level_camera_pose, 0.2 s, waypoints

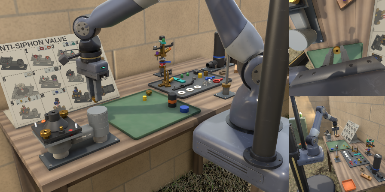R -175 336 850, 0 100 1, -71 -1 71, 24. Base. Camera 443, -2 37 93, 100 4 0
R456584463500600501429499571024 B500500500

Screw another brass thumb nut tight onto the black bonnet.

R455577447500600501400500503014
